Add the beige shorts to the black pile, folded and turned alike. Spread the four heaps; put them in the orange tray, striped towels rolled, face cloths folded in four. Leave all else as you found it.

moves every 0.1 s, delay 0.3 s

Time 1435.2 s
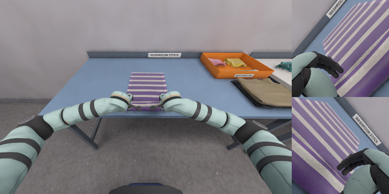C547 R523617342500599512502488599055t513505605i518573606m503573605e591586285 L476617342500599512498512401055t513495604i518427605m504427605e406581286 E500534

R500504499 L500503499
R500504499 L500504499
R500503499 L500504499
R500501499
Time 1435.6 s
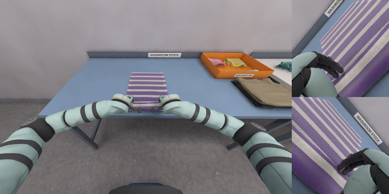C547 R523620342500599512502488599055t513505605i518573606m503573605e591588284 L477620342500599512498512401055t513495604i518427605m504427605e406583285 E500534

hold
hold
R500498498501500500500t500503500i500498500m500497500 L500498499501500500500t500495500i500503500m500503500
R500499497502500500500t500505500i500496500m500495500 L500498499502500500500t500493500i500505500m500505500
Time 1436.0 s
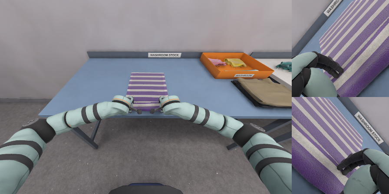C547 R523622342500599512502488599055t513505605i518573606m503573605e591589283 L477622342500599512498512401055t513495604i518427605m504427605e406584285 E500534

R500499497503500499500m500495500 L500499499503500500500i500505500
R500498498503500499500t500505500i500496500m500495500 L500499498503500500500t500494500i500505500m500505500
R500498498503500500500t500504500i500495500m500495500 L500498498503500499500i500505500m500504500
R500499498503500500500t500504500i500495500m500495500 L500499498503500499500t500496500i500505500m500505500
R500499498503500500500t500504500i500495500m500494500 L500499498503500500500t500497500i500505500m500504500
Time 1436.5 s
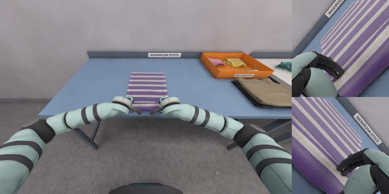C547 R523622342500599515501485599049t513509605i518570606m503570606e591589283 L477622342500599515498515401046t513490604i518431605m504431605e406584284 E500534

R500499498503500500500t500504500i500495500m500494500 L500499498503500500500t500496500i500505500m500504500
R500499498503500500500t500504500i500494500m500494500 L500498498503500500500i500505500m500504500
R500499498503500500500t500504500i500494500m500494500 L500498498503500500500t500497500i500505500m500504500
R500499499503500500500t500504500i500494500m500494500 L500499498503500500500t500497500i500505500m500504500
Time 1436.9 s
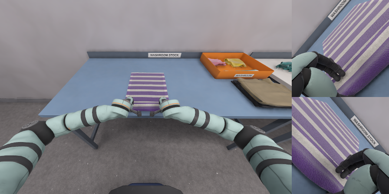C547 R523622341500598520501480598039t513513605i518565606m503564606e592590282 L477622342501598519498519402036t513485604i518436605m504436605e406585283 E500534

R500499499503500500500t500504500i500494500m500494500 L500499498503500500500t500497500i500505500m500504500
R500499498503500500500t500504500i500494500m500494500 L500499498503500500500t500496500i500505500m500504500
R500499498504500500500t500505500i500494500m500494500 L500499498503500500500i500505500m500504500
R500499498504500500500t500505500i500494500m500494500 L500498498503500500500t500496500i500505500m500504500
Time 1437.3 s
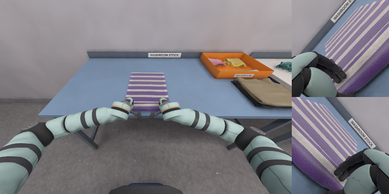C547 R523622341500597524501476597028t513517605i518558606m503557606e592591281 L477622342501597524498524403028t513482604i518442605m504441605e405587283 E500534

R500499498503500500500t500505500i500494500m500494500 L500498498503500500500t500496500i500505500m500504500
R500499498503500500500t500505500i500493500m500494500 L500499498503500500500t500496500i500505500m500504500
R500499498503500500500t500505500i500493499m500493499 L500499499504500500500t500496500i500505500m500504500
R500499498503500500500t500505500i500493499m500493499 L500499498503500500500t500496500i500506500m500504500
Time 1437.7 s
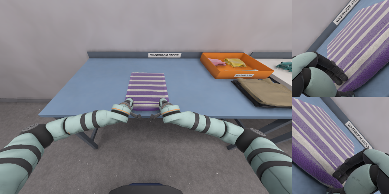C547 R523622341500596529501471596016t513522605i518551606m503550606e593592280 L477622341501596528498528404019t513479604i518448605m504445605e405588282 E500534

R500499498503500500500t500506500i500493499m500493499 L500499498503500500500t500496500i500506500m500504500
Rt500507499m500493499 Lt500495500i500506499m500504500
Rt500505499m500496499 Lt500495500i500507498m500505500
Rt501520494i498488495m501492496 Lt500494500m500505500
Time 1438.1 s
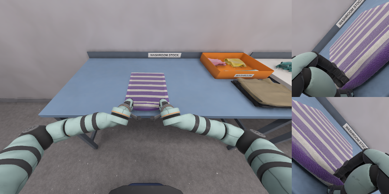C547 R522622341500594533501467594006t513526605i518545606m503544606e593593279 L477622341501595533498533406011t513475604i518453606m504450605e404589281 E500534

Rt503534484i497480489m502487492 Lt500493499m500505500
Rt506543476i496473484m502484490 Lt500497499m500506499
Rt506542475 Li499501500m500506500
Lt500495499m500505499
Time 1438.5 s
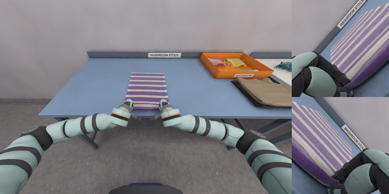C547 R522622341500594534501466594003t513526606i518542605m503542607e593593279 L477622341501594534498534406005t513473605i518457606m504454606e404589280 E500534

Ri496473483 Lt501480494i498510496m500505497
Lt503466485i498520490m501509493
Ri496472483m502485491 L500499499t506457475i497527483m501513490
Rt505541476 Li498527484
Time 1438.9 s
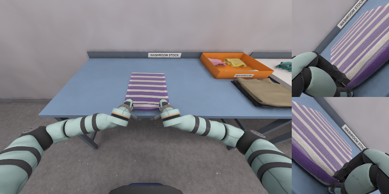C547 R522622341500594534501466594000t513528605i518542605m503540606e593593279 L477622341501594534498534406004t513474605i518457606m504458607e404589280 E500534

Lt505460476m499513492
hold
R501498500497501500500 L500497500497500500500
R501495502492501500500 L500494503492500500500
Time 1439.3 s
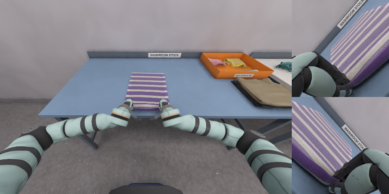C547 R522622341500594534501466594000t513528605i518542606m503539606e593593279 L477622341501594534498534406000t513470605i518457606m505458605e404589280 E500534

R500492503488500500500 L500491506488500500500
R500490503487499500500e496486512 L500490506487500501500m502514492e506484513
R500490504487500501500 L500491505487500501500i496528483
R500491506487500500500 L500492506487500500500
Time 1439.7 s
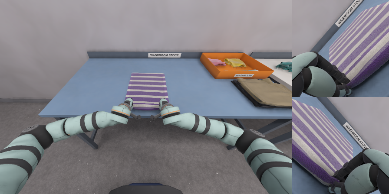C547 R523621341501596529502471596000t513528605i518542606m503539606e592592280 L477621342501596529498529404000t513470605i518457606m503457605e405588282 E500534

R500492507487500500500 L501492507487500500500t506460476m502515491
R500493508487500500500 L500493508487500500500
R500494508487500500500 L500493509487500500500
R500493508488500501500 L500493508488500500500t505460475
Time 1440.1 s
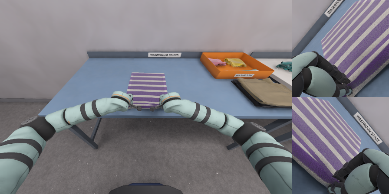C547 R523618342500600509502491600000t513528605i518542605m503538606e590587285 L476618344500600509498509400000t513470605i518457606m503458606e407581286 E500534

R501493508488500501500 L500493507488500501500
R501493507488500500500 L501493507488500501500
R500493507488500500500 L501493507488500500500
R500493508487500500500 L500494508488500500500
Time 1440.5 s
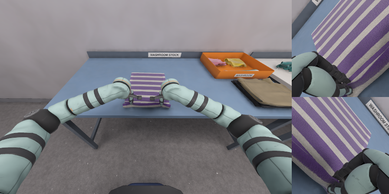C547 R523616346500599489502511599000t513528605i518541605m503538606e586582289 L477616347500599489498489401000t514469605i518457606m503458606e411576290 E500534

R500495508489500500500 L500495508489500500500
R500497508492500500500 L500497508491500500500
R501499507493500500500 L500499507493500500500
R501500507493500501500 L500500507494499501500
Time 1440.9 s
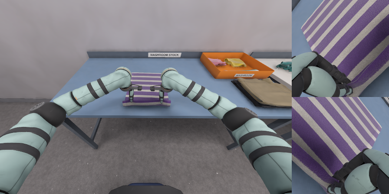C547 R523613349500595470502530595000t513528605i518541605m503538606e580577293 L477613350499595470498470405000t514470605i518457606m503458606e418572294 E500534

R500499505495500501500 L500499506495500501500
R500499502 L500499502498500500500
hold
hold
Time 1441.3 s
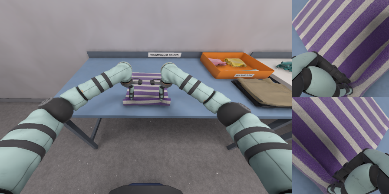C547 R523613352499591458501542591000t513528605i518541605m503538605e574574296 L477613354499591458499458409000t514470605i518457606m503459605e425569297 E500534

L500498498
hold
R500499499499500499500 L500499499499500500500
R500500500497500500500 L500500500497500500500
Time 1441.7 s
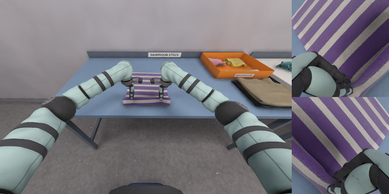C547 R523613353499590456501544590000t513528605i518541605m503538605e573573296 L477613354499590456499456410000t514470605i518457606m503459605e426569297 E500534

R500501502496500500500 L500501501496500500500
R500502502496500500500 L500502501496500500500
R501502502496500500500 L500502501496500500500
R500501503497500500500 L500501502497500500500
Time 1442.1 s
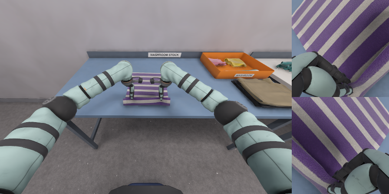C547 R523614353499589454501546589000t513528605i518541605m503538605e572573296 L477614355499589454499454411000t514470605i518457606m503459605e427569297 E500534

R500500504497500500500 L500500504497500500500
R500499504497500500500 L500499504497500500500
R500500504498500500500 L500500504498500500500
R500500504498500500500 L500500504498500500500
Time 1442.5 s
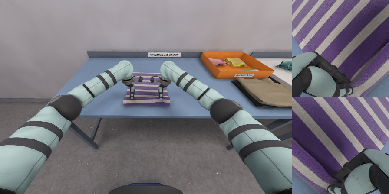C547 R523615355499586449501551586000t513528605i518541605m503538605e568572297 L477615356499586449499449414000t514470605i518457606m503459605e432568298 E500534

R500499502498500500500 L500499502498500500500
hold
L500499498
R501498498
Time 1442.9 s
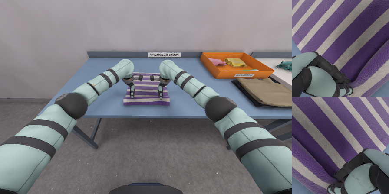C547 R523616358499584445501555583000t513527605i518541605m503538605e563570298 L477616358499583445498445417000t514470605i518457606m503459605e438566299 E500534

hold
hold
R500498498
R500498497 L499498497
hold
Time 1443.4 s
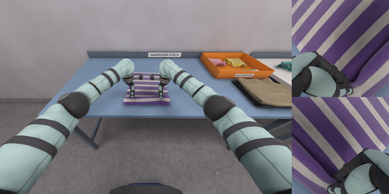C547 R523616358499583444501556583000t513527605i518541605m503538605e562569299 L477616359499583444499444417000t514470605i518457606m503459605e439566299 E500534

R500498497
hold
hold
R500500500499500500500 L500500499499500500500
R500502502498500500500 L500502501498500500500
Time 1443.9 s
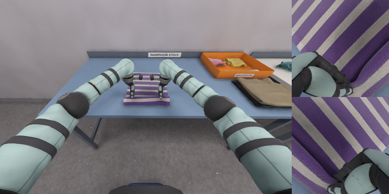C547 R523616358499583444501556583000t513527605i518541605m503538605e562569299 L477616359499583444499444417000t514470605i518457606m503459605e439566299 E500534

R500502502497500500500 L500502502498500500500
R501502502 L500502501498500501500
R501502501501500500500 L499502500500500501500
R500500500503500500500 L499500500503500500500
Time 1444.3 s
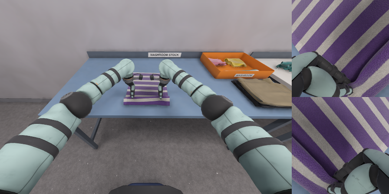C547 R523617359499582442501558582000t513527605i518541605m503538605e560569299 L477617360500582442498442418000t514470605i518457606m503459605e441565299 E500534

R500500500504500500500 L500499500504500500500
R500500501503500500500 L500500500504500500500
R501499500502500500500
hold
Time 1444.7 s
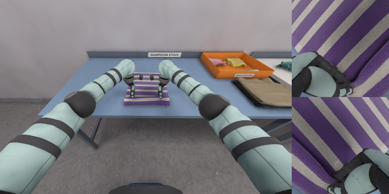C547 R523618360499583444501556583000t513527605i518541605m503538605e557568299 L477618361499582443499443418000t514470605i518457606m503459605e445565299 E500534

hold
hold
hold
hold
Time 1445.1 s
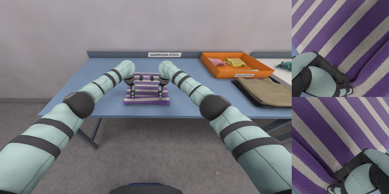C547 R523619361499584446501554584000t513528605i518541605m503538605e558569299 L477619362499584446499446416000t514470605i518457606m503459605e443565299 E500534

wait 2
R500498497 L499498496
R500498495 L499498495 B502500500
R500498493 L500498493 B504500500
R500499493 L500498492 B506500500
R500499491 L499499491 B508500500
R501498489 L500499489 B510500500
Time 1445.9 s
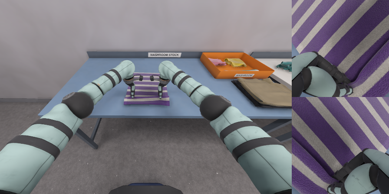C547 R523619361499584446501554584000t513528605i518541605m503538605e559569299 L477619362499584446499446416000t514470605i518457606m503459605e442566300 E500534

R501498488 L500498487 B511500500
R500498486 L500498486 B512500500
R500498485 L499497485 B513500500
R501498484 L500498484 B514500500
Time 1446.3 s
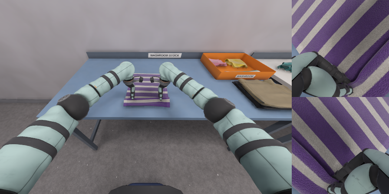C547 R523619357499584446501554584000t513528605i518541605m503538605e563572298 L477619358499584446499446416000t514470605i518457606m503459605e437568299 E500534

R501499484 L500499484 B515500500
R500498484 L500498484 B516500500
R500498483 L500498484 B516500500
R501498484 L500498484 B515500500
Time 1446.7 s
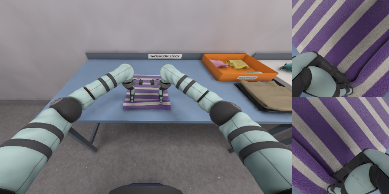C547 R523619351499584446501554584000t513528605i518541605m503538605e570575296 L477619352499584446499446416000t514470605i518457606m503459605e430571298 E500534

R500498484 L500498484 B515500501
R500498485 L500498485 B515500501
R500499486 L500498486 B513500500
R501499487 L500499487 B512500500
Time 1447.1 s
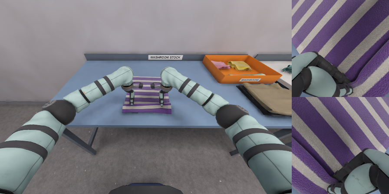C547 R523619344499584446501554584000t513528605i518541605m503538605e575576294 L477619345499584446499446416000t514470605i518457606m503459605e424572296 E500534

R501498488 L500498488 B511500500
R500498490 L500498490 B509500500
R500498492 L500498491 B508500500
R500497493 L500498493499501500500 B506500500
